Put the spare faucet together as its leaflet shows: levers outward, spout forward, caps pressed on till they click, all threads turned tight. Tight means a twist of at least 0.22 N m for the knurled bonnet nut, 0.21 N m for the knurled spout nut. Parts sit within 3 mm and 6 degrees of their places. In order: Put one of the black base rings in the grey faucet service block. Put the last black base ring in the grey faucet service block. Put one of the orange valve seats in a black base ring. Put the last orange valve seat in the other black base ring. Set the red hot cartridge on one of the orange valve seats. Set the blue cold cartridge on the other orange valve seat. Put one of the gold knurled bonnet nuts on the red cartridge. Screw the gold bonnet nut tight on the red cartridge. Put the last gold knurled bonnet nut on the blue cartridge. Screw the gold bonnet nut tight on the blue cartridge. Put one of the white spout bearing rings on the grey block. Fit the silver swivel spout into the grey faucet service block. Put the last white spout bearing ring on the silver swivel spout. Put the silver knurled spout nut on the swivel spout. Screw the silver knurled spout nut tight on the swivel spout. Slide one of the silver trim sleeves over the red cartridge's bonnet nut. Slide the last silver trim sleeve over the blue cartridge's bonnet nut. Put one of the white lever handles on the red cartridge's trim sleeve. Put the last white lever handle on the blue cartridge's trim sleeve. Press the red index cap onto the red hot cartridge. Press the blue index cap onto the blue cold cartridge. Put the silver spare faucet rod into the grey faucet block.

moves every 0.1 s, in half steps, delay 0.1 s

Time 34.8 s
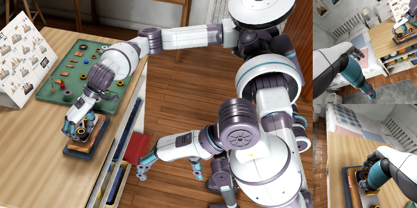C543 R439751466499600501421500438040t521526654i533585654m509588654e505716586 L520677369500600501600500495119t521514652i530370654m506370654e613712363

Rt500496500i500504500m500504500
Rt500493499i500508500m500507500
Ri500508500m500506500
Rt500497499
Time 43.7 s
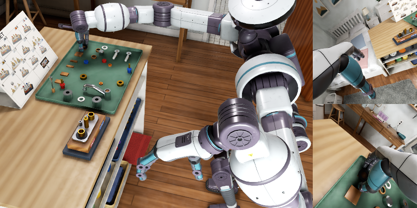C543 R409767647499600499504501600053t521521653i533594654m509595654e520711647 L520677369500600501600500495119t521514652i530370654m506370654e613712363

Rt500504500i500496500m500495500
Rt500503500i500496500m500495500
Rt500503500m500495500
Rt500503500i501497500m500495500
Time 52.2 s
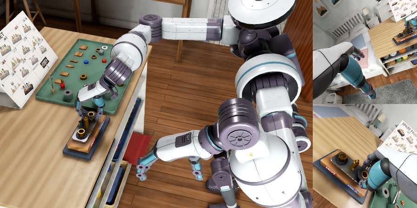C543 R445751493500600500400500504037t521528653i533586654m510585654e505708602 L520677369500600501600500495119t521514652i530370654m506370654e613712363

R500508500
R500506500
Rt502511498
hold
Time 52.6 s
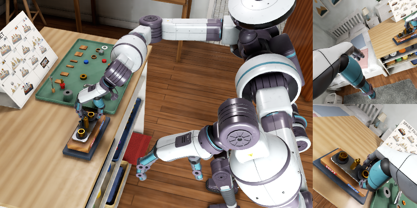C543 R445752493500600500400500503037t521528653i533586654m510585654e505709602 L520677369500600501600500495119t521514652i530370654m506370654e613712363

hold
Rt501507499i499497499m500496499
Rt500501500i500499500m500499500
Rt499500500i500501500m500501500
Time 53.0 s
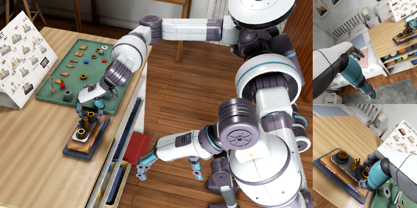C543 R444752493500600500400500504038t522528653i533587654m510585654e505709602 L520677369500600501600500495119t521514652i530370654m506370654e613712363

Rt499499500
Ri500501500m500501500
Rt500499500i500501500m500501500
Rt500496500i500504500m500504500
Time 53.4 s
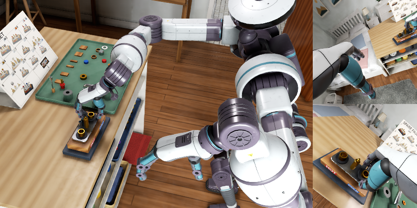C543 R444752493500600500400500504041t521526653i533588654m510587655e505709602 L520677369500600501600500495119t521514652i530370654m506370654e613712363

Rt500495500m500505500
Rt500497500
Rm500503500
R500498500t500501500i500501500
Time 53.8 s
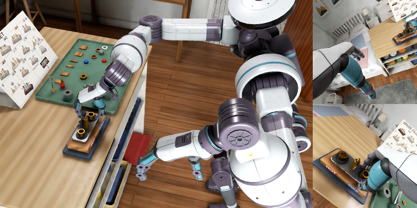C543 R444752493500600500400500504049t521522653i533592654m510592655e505709602 L520677369500600501600500495119t521514652i530370654m506370654e613712363

R500492500
R500484500m499500500
R500474500
R500466500
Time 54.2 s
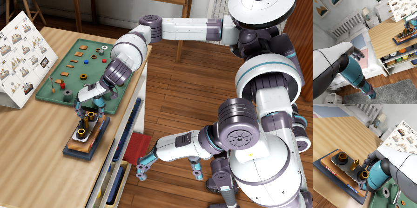C543 R444749493500600500400500504049t521523653i534592654m509593655e505708602 L520677369500600501600500495119t521514652i530370654m506370654e613712363

R500464500e498476500
R500468500e498476500
R500476500
R500486500
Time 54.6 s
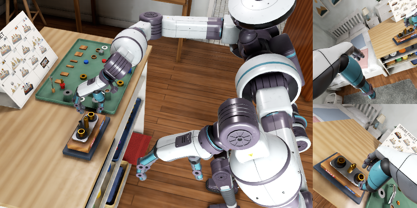C543 R445742493500600500400500503049t521523653i534592654m509593655e504703602 L520677369500600501600500495119t521514652i530370654m506370654e613712363

R500492500
hold
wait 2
Rt500497500i499504501m500497499
Rt500488502i497515503m499481488
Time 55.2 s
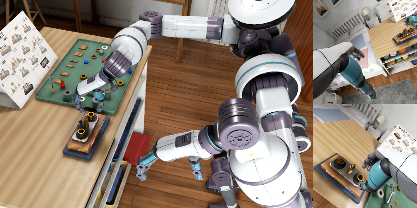C543 R445741493500600500400500504049t521523653i534593654m509593655e504703602 L520677369500600501600500495119t521514652i530370654m506370654e613712363

Rt500478502i494526502m498469469
Rt500469499i490529498m499466450
Rt501475497i493520496m502481453
Rt500484496i494511496m502492474
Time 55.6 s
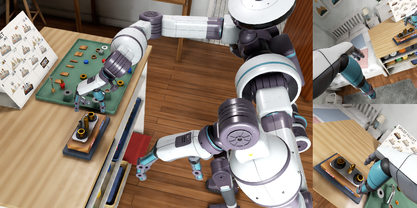C543 R445741493500600500400500504072t521497655i526622656m508557614e504703602 L520677369500600501600500495119t521514652i530370654m506370654e613712363

Rt500493498m500497491
Rm500500495
hold
hold
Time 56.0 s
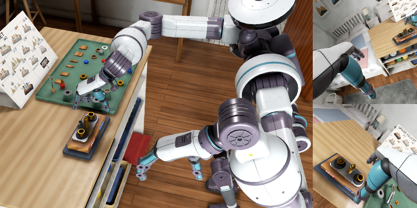C543 R445741493500600500400500504083t521486652i522626654m508554595e504703602 L520677369500600501600500495119t521514652i530370654m506370654e613712363

Rm500500499
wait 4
R499498508t500507502i499497501
R499496518t500511502i499493501
R500496528t500513501i500491500
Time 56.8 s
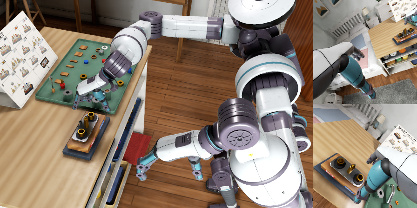C543 R445741494500600500400500503080t521489653i521624655m508554593e504703603 L520677369500600501600500495119t521514652i530370654m506370654e613712363

R502500536t500512500i500491499
R501502546t500509499
R500502554t500509500i500495499e509496549
R502504562500500498500t500509500i500493500
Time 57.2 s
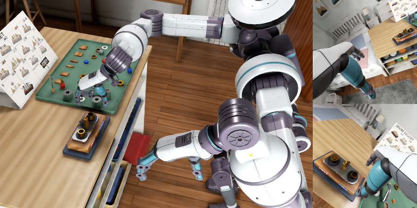C543 R445741502499600500400499504059t522504653i521612654m508554593e506703612 L520677369500600501600500495119t521514652i530370654m506370654e613712363

R501506570t500510496i500490497
R501508574t501511489i501489491
R501508576t502510485i502490486e521504568
R501510576t502508485i503491484e524504566
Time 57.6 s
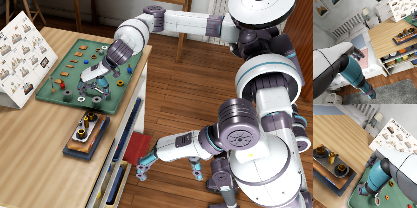C543 R445742517500600500400500503039t522517647i522599649m508554593e510705627 L520677369500600501600500495119t521514652i530370654m506370654e613712363

R501510574t501506489i502491489e526508564
R503512574t501508494i502490494e528508564
R501512574t500509498i501491499e530506564
R501514574t500509499i501495500e532506562
